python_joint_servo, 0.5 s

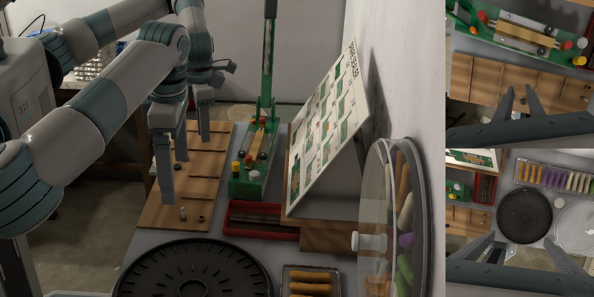R joints 118 47 -89 114 -64 101 -110, 496 -232 292, 0 0 -100, 0 -100 0, 128. L joints 107 50 -104 128 -83 82 -85, 479 229 108, 1 0 -100, 32 -95 0, 30. Torso joints 664. Base. Camera 689 -1047 870, -10 84 -53, 99 10 -3
right.servo_j([2.051, 0.819, -1.561, 1.993, -1.119, 1.758, -1.922])
right.gripper.move(0.128)
left.servo_j([1.867, 0.868, -1.823, 2.234, -1.453, 1.433, -1.478])
left.gripper.move(0.030)
torso.move(0.664)
base.move(0.000, 0.000, 0.000)

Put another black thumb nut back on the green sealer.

right.servo_j([2.051, 0.818, -1.561, 1.991, -1.120, 1.759, -1.924])
left.servo_j([1.788, 0.945, -1.919, 2.421, -1.623, 1.368, -0.945])
